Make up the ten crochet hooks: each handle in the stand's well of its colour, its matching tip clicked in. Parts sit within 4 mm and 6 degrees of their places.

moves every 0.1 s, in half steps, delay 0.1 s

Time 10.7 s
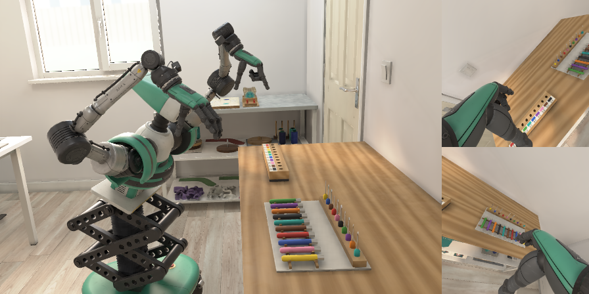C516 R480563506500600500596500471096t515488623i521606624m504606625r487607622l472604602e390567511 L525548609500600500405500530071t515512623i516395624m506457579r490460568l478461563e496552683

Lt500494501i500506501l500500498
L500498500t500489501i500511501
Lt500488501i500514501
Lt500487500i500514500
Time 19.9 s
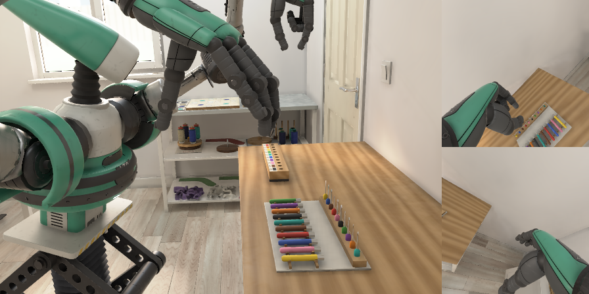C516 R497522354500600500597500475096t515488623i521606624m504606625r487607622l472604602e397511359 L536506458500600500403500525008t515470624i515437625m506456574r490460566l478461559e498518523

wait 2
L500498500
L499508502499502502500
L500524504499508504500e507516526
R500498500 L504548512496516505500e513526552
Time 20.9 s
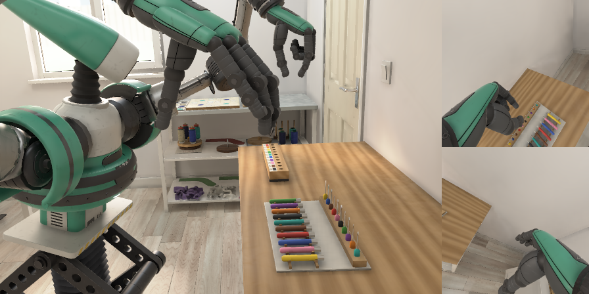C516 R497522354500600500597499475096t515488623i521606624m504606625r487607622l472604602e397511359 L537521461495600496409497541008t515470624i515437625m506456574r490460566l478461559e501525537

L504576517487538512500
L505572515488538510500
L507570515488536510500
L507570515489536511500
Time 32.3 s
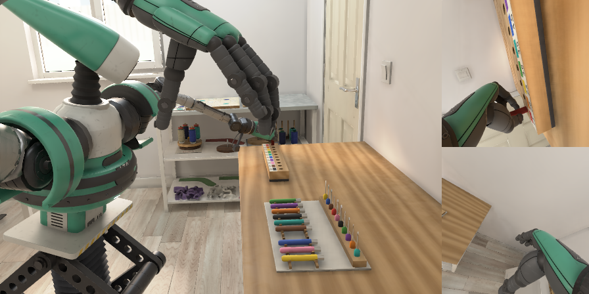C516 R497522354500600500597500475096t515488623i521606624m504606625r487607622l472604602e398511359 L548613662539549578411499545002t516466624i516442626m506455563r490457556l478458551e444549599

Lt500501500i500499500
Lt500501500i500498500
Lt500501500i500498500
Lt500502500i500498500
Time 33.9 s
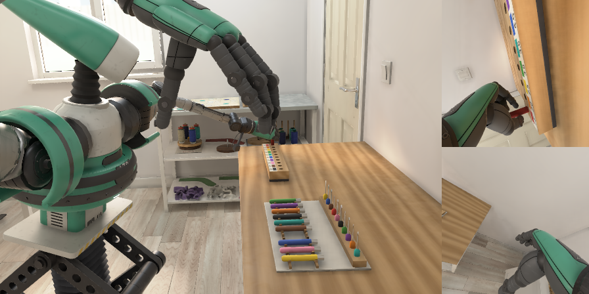C516 R497521354501600500597499475096t515488623i521606624m504606625r487607622l472604602e397511359 L548613662539549578411500545009t515470624i515436626m507456572r490459565l479461559e442552600

hold
hold
hold
Le495510502
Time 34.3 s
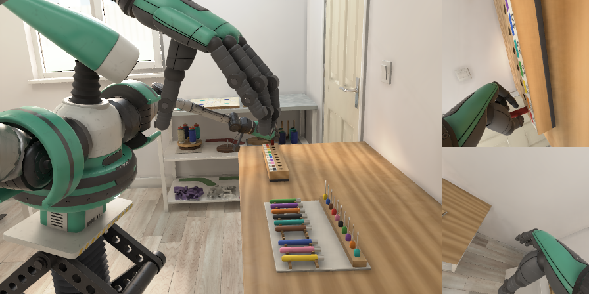C516 R497522354500600500597500475096t515488623i521606624m504606625r487607622l472604602e398511359 L548614662539549578411500545008t515470624i515436626m507456574r490460566l479461559e441553600

hold
hold
L498496495
L492490486
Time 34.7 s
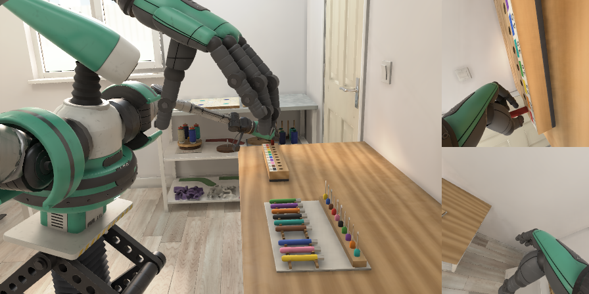C516 R497522354500600500597500475096t515488623i521606624m504606625r487607622l472604602e398512359 L548613662539549578411500545008t515470624i515436626m507456574r490460566l479461559e441554600

L487482472
L481474454e446504501
L478470434497504503500e451478501
L478470415491508512500e462446499
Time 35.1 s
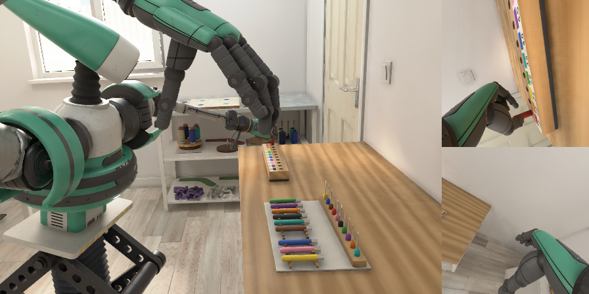C516 R497521354500600500597499475096t515488623i521606624m504606625r487607622l472604602e398511359 L545609654539549578411500545008t515470624i515436626m507456574r490460566l479461559e433556600

L484482400486512520500
L494486391485516524500
L496494390484518526500e517416489
L499496393481518527500e521436489
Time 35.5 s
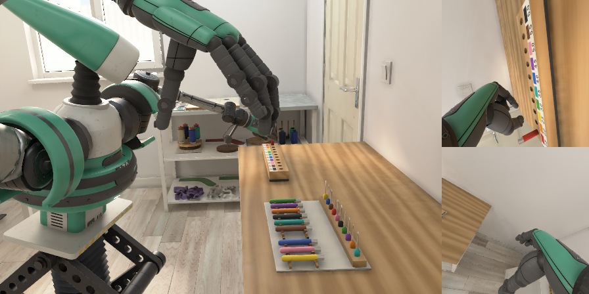C516 R497522354500600500597500475096t515488623i521606624m504606625r487607622l472604602e398511359 L542605633539561569416492554008t515470624i515436626m507456574r490460566l479461559e428542599

L502496398479520528500e517468494
L503498401479520528500
L503498405479520528500
L501496411481520529500
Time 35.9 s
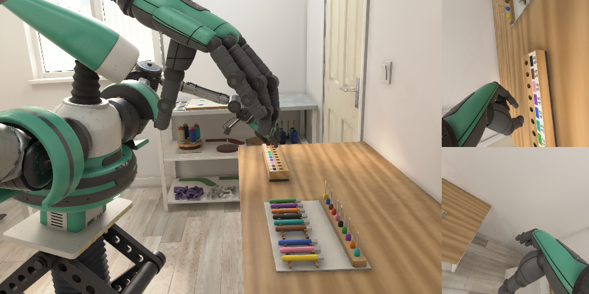C516 R497522354500600500597500475096t515488623i521606624m504606625r487607622l472604602e398511359 L542605612533577555427484566008t515470624i515436626m507456574r490460566l479461559e431534598

L502494415481520529500
L504496416481520529500
L503496418479518526500
L504496420481518527500
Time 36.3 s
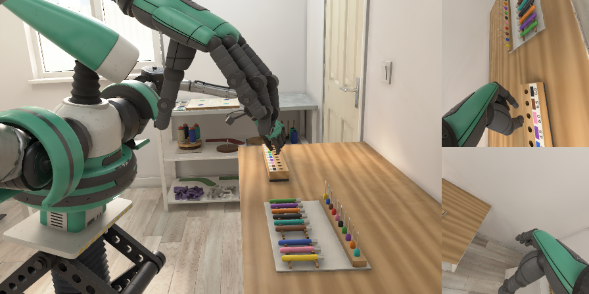C516 R497522354500600500597499475096t515488623i521606624m504606625r487607622l472604602e398511359 L542605593523589539441480578008t515470624i515436626m507456574r490460566l479461559e437538599

L504496420481518527500
L504498420481518529500
L502498420481518529500
L503498418481518527500
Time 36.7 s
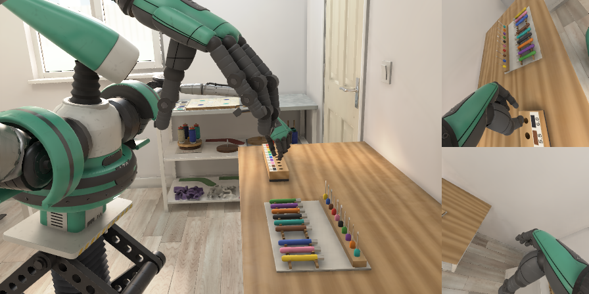C516 R497522354500600500597499475096t515488623i521606624m504606625r487607622l472604602e398511359 L542604575508597524456481588008t515470624i515436626m507456574r490460566l479461559e448544598

L505498419481518527500
L505498419481518527500
L504498414481520527500
L503498412481520527500
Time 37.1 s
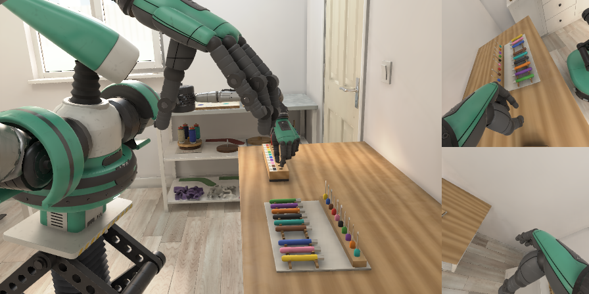C516 R497522354500600500597499475096t515488623i521606624m504606625r487607622l472604602e398511359 L542604557491599511472487595008t515470624i515436626m507456574r490460566l479461559e461553595

L505498408481518527500
L503498405481518527500
L503502401483518528500e568532444
L503508394484518526500e565524439
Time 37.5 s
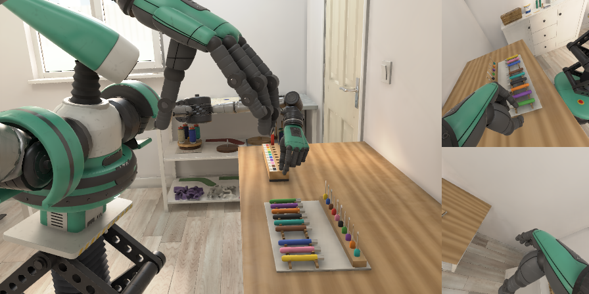C516 R497522354500600500597499475096t515488623i521606624m504606625r487607622l472604602e398511359 L542604539474597501486495599008t515470624i515436626m507456574r490460566l479461559e476563586

L503516394485516524500e561524435
L503528401485514522500e553528432
L501538417487512517500
L499546444491508512500
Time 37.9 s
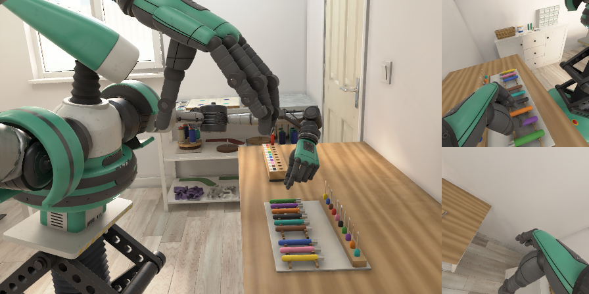C516 R497522354500600500597499475096t515488623i521606624m504606625r487607622l472604602e398511359 L543607517456590495498505600008t515470624i515436626m507456574r490460566l479461559e489568572

L500546470
L500534487497500501500
L499522497
L499514502
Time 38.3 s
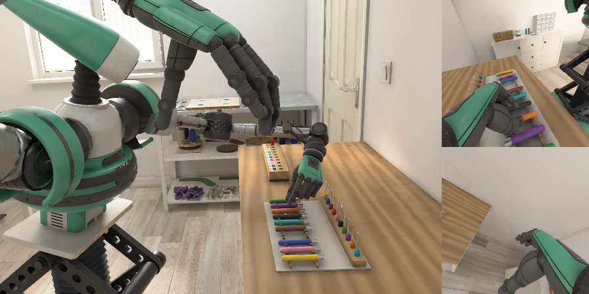C516 R497522354500600500597500475096t515488623i521606624m504606625r487607622l472604602e398511359 L543616509451587493502509600008t515470624i515436626m507456574r490460566l479461559e492573565

L500508500
L500502500
hold
hold
L501510503
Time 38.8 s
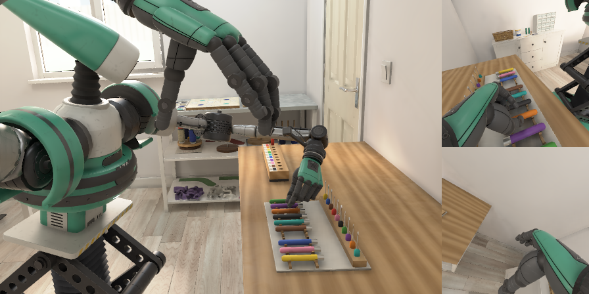C516 R497522354500600500597500475096t515488623i521606624m504606625r487607622l472604602e398511359 L543618509451587493502509600008t515470624i515436626m507456574r490460566l479461559e492574565

L501522503
L501528503500502500500
L500524500
L500516500
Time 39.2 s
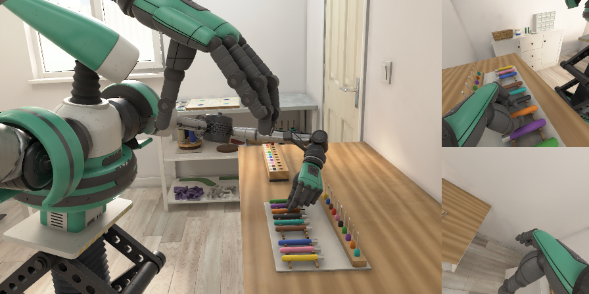C516 R497522354500600500597500475096t515488623i521606624m504606625r487607622l472604602e398511359 L543621510451587493502510600008t515470624i515436626m507456574r490460566l479461559e492575564

L500508500
L500504500
hold
hold
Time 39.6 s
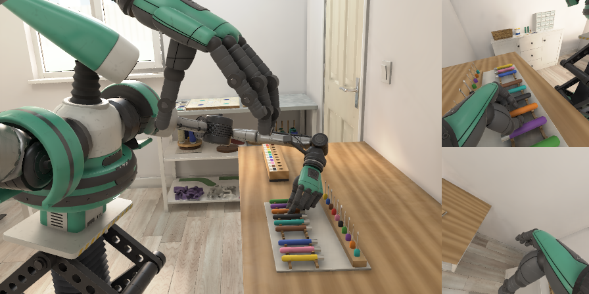C516 R497522354500600500597500475096t515488623i521606624m504606625r487607622l472604602e398511359 L543624509451587493502509600008t515470624i515436626m507456574r490460566l479461559e492576563

hold
Lt500495500i501506500
hold
Li501506500
Lt499500500i500502499
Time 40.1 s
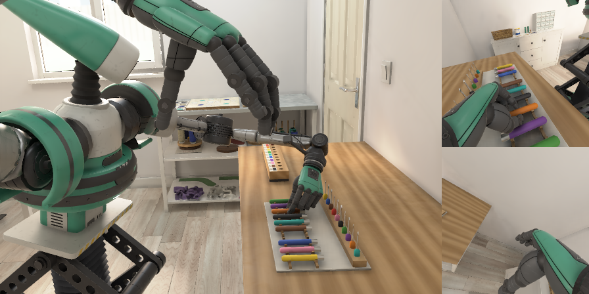C516 R497522354500600500597500475096t515488623i521606624m504606625r487607622l472604602e398511359 L543624509451587493502509600003t516467625i516440626m507456574r490460566l479461559e492576563

Lt500496499i501506498r500500499
Lt500491497i501510496m500500497r500500497l500500498
L500494500t501490497l501500497
L500488500t501490497m500500497r500500497
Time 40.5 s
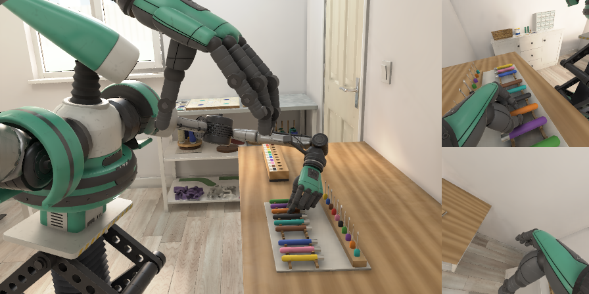C516 R497522354500600500597500475096t515488623i521606624m504606625r487607622l472604602e398511359 L543624509451587493502509600002t515466624i516442625m507456572r490460564l479461558e492576563

L499476502m500500497r500500497l501499497
L499460502m500500497
L500446513503496497500m500500497r500500497l500500498
L500438530507494492500m500500497r500500497l500500498e483464541
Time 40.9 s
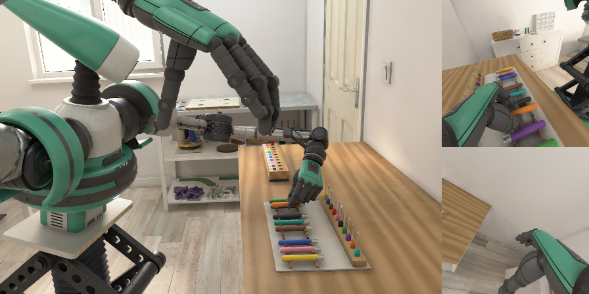C516 R497522354500600500597500475096t515488623i521606624m504606625r487607622l472604602e398511359 L543619510452587493502509600002t515466624i516442625m507456569r491460561l479460555e492575564

L500438558510490485500e473460556
L500446581512486479500m500500497r499499498l500499498e458462566
L500460598515484476500
L499472604518482475500m500500497r499499498
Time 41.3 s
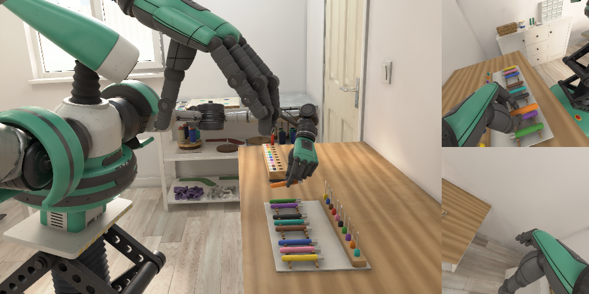C516 R497522354500600500597500475096t515488623i521606624m504606625r487607622l472604602e398511359 L543606523464593497494501600002t515466624i516442625m507456566r490460558l479460553e487567575

L500480603518482475500r500499499l500499499
L500486598518482475500
L499492594519482473500
L499496589519482473500m500499499r500498499l500499499
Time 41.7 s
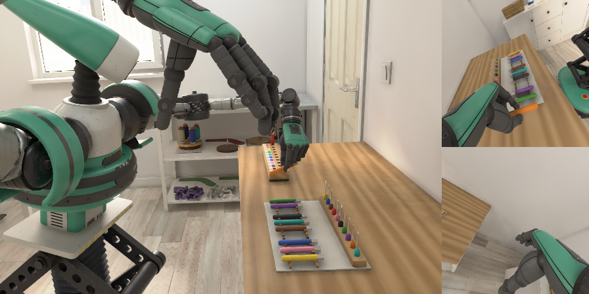C516 R497522354500600500597500475096t515488623i521606624m504606625r487607622l472604602e398511359 L544603545482598506480490598002t515466624i516442625m507456563r490459557l478459552e474560588

L499496587519482473500
L500498585519480473500
L499498583517480472500
L499498583517482472500
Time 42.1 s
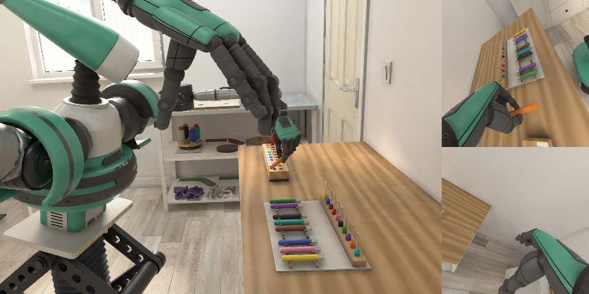C516 R497522354500600500597500475096t515488623i521606624m504606625r487607622l472604602e398511359 L545602564500598518464483592003t515466624i516442625m507455563r490457556l478458551e460552595

L499496583519482471500
L500498581519482473500e443470511
L500498579519482473500
L500500579519482473500
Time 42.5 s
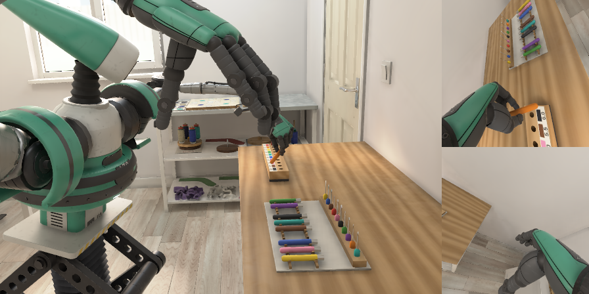C516 R497521354500600500597500475096t515488623i521606624m504606625r487607622l472604602e398511359 L545602580515594530450480584003t515466624i516442625m507455563r490457556l478458551e447544599

L499500583519480473500
L501500584517480472500
L500500585518482470500
L500500585519482471500
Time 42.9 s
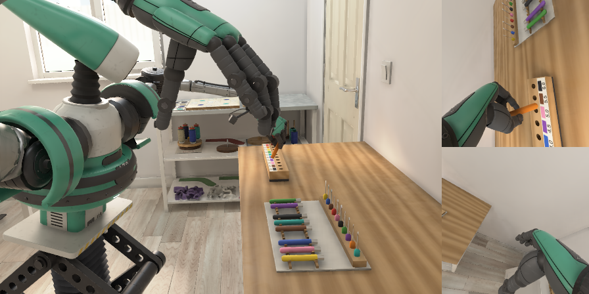C516 R497522354500600500597500475096t515488623i521606624m504606625r487607622l472604602e397511359 L546601598527585545435482573003t515466624i516442625m507455563r490457556l478458551e437539599

L501500588519482473500
L502500592519480473500
L504500598519480473500
L504500604519482473500e492520504
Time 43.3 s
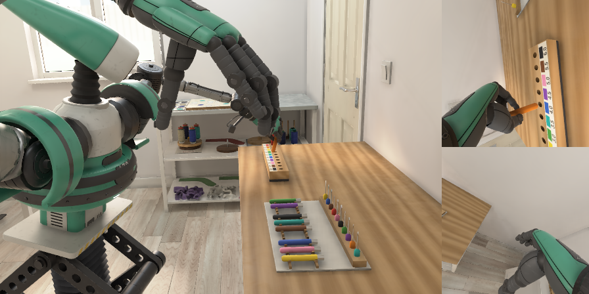C516 R497522354500600500597500475096t515488623i521606624m504606625r487607622l472604602e397511359 L546601620536569562421488560003t515466624i516442625m507455563r490457556l478458551e433535598

L503500606519484473500
L504498604517484477500
L505502596514486480500
L505508579510490485500
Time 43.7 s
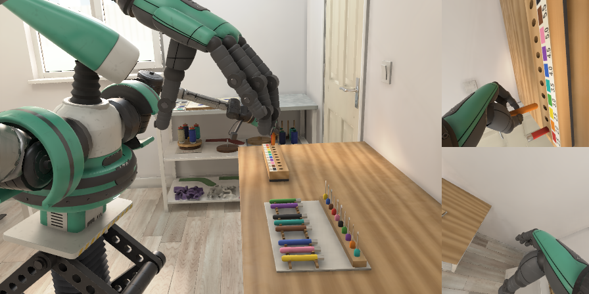C516 R497521354500600500597499475096t515488623i521606624m504606625r487607622l472604602e398511359 L547600643540554574413497549003t515466624i516442625m507455563r490457556l478458551e432542600

L503512555508492490500
L501514530
L501512515
L500510506
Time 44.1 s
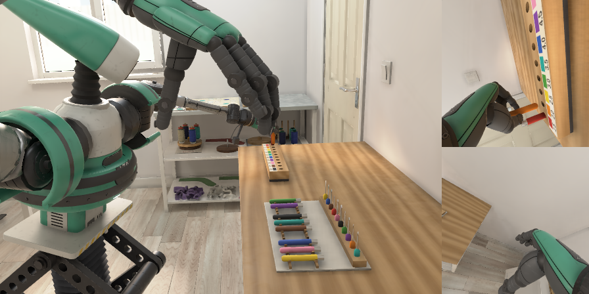C516 R497521354500600500597499475096t515488623i521606624m504606625r487607622l472604602e398511359 L548603653539549578411500545003t515466624i516442625m507455563r490457556l478458551e433550600

hold
hold
L500500500t502490497i501508498
hold
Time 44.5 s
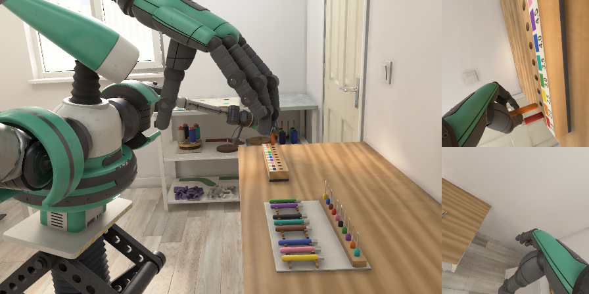C516 R497522354500600500597500475096t515488623i521606624m504606625r487607622l472604602e398511359 L548604653539548578411500545003t515466624i516442625m507455563r490457556l478458551e434551600

hold
L501504498498500499500
L501508498
L500512500
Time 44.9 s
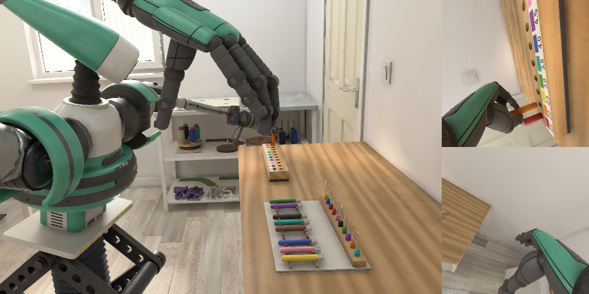C516 R497522354500600500597500475096t515488623i521606624m504606625r487607622l472604602e398511359 L548605653539549578411500545002t516465624i516441626m507455562r490457556l478458551e434551600

L499516502
L500522500
L500526500
L500528500
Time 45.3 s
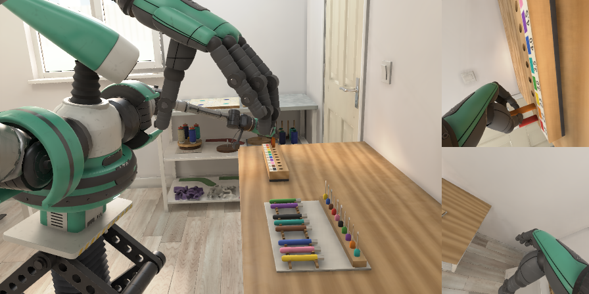C516 R497522354500600500597500475096t515488623i521606624m504606625r487607622l472604602e398511359 L548609653539549578411501545002t516465624i516441626m507455562r490457556l478458551e434554600

L500526500
L500516500
hold
hold
